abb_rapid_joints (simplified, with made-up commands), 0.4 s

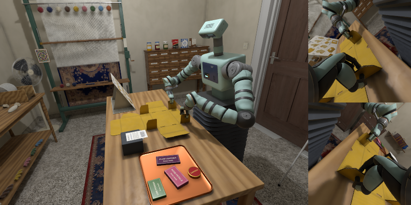R joints 27 47 -30 126 91 -86 3, 368 -122 45, 0 0 -100, 21 98 0, 1, tips 14 26 91, 17 41 90, 5 39 55. L joints 29 49 -33 126 91 -83 2, 369 122 45, 0 0 -100, -20 98 0, 1, tips 14 -26 91, 17 -40 90, 5 -39 54. Torso joints 213. Base. Camera 788 1000 576, -22 -90 -39, -96 26 -6
T_ROB_R: MoveAbsJ [27.4,46.9,-30.1,125.7,91.2,-86.1,2.5], v10, fine, tool0;
T_ROB_R: g_MoveTo 1.2;
T_ROB_R: Set_thumb [13.5,26.1,91.0];
T_ROB_R: Set_index [16.6,40.6,89.9];
T_ROB_R: Set_middle [5.4,39.3,55.2];
T_ROB_L: MoveAbsJ [29.0,49.3,-32.7,125.8,90.6,-82.7,2.5], v10, fine, tool0;
T_ROB_L: g_MoveTo 1.1;
T_ROB_L: Set_thumb [13.9,-26.1,90.9];
T_ROB_L: Set_index [17.4,-40.2,90.0];
T_ROB_L: Set_middle [5.2,-39.4,54.1];
Set_torso [212.6];
Set_base [0.0,0.0,0.0];

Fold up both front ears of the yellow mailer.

T_ROB_R: MoveAbsJ [27.3,46.9,-30.1,125.7,91.1,-86.0,2.5], v10, fine, tool0;
T_ROB_R: g_MoveTo 17.1;
T_ROB_R: Set_thumb [13.5,15.8,91.1];
T_ROB_R: Set_index [14.6,56.4,91.6];
T_ROB_R: Set_middle [5.4,39.0,57.1];
T_ROB_L: MoveAbsJ [28.9,49.2,-32.6,125.7,90.6,-82.6,2.5], v10, fine, tool0;
T_ROB_L: g_MoveTo 16.7;
T_ROB_L: Set_thumb [13.9,-15.5,90.9];
T_ROB_L: Set_index [14.8,-56.2,90.8];
T_ROB_L: Set_middle [5.2,-36.9,59.3];
Set_base [0.1,-0.1,0.0];
